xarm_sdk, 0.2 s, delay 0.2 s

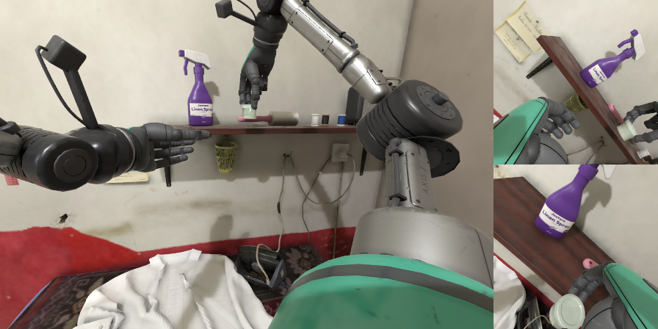R 350 -538 65, 0 1 -100, 78 -62 -1, 41, tips 15 18 124, 24 74 125, 6 73 125, -10 42 56, -22 42 51. L 351 -342 -1, -30 -95 -1, -94 30 14, 56, tips 15 -11 124, 21 -82 126, 4 -82 125, -12 -83 122, -28 -85 109. Camera 57 -78 40, 53 -81 -25, -83 -55 1
right.set_servo_cartesian([349.9, -537.5, 65.3, -179.5, -0.2, 51.6])
right.set_gripper_position(364)
right.move_thumb(14.9, 17.8, 124.3)
right.move_index(23.9, 74.3, 125.3)
right.move_middle(5.8, 73.5, 125.0)
right.move_ring(-10.0, 42.2, 56.0)
right.move_little(-21.9, 41.9, 50.8)
left.set_servo_cartesian([351.1, -342.1, -1.3, 92.5, -82.1, -20.2])
left.set_gripper_position(496)
left.move_thumb(14.7, -11.1, 124.4)
left.move_index(21.0, -82.2, 125.5)
left.move_middle(4.3, -82.1, 125.0)
left.move_ring(-12.4, -82.8, 121.8)
left.move_little(-27.7, -85.1, 109.1)

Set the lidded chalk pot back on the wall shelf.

right.set_servo_cartesian([349.1, -627.7, 53.9, -179.9, 0.0, 50.3])
right.set_gripper_position(233)
right.move_thumb(16.1, 37.9, 120.2)
right.move_index(22.4, 63.1, 123.3)
right.move_middle(5.8, 63.7, 122.1)
right.move_ring(-10.4, 41.7, 56.6)
right.move_little(-21.5, 41.9, 50.7)
left.set_servo_cartesian([351.3, -342.3, -1.5, 92.5, -82.0, -20.3])
left.move_thumb(14.8, -10.8, 124.5)
left.move_index(21.0, -82.0, 125.5)
left.move_middle(4.4, -81.8, 125.0)
left.move_ring(-12.4, -83.0, 121.8)
left.move_little(-27.7, -85.3, 109.0)
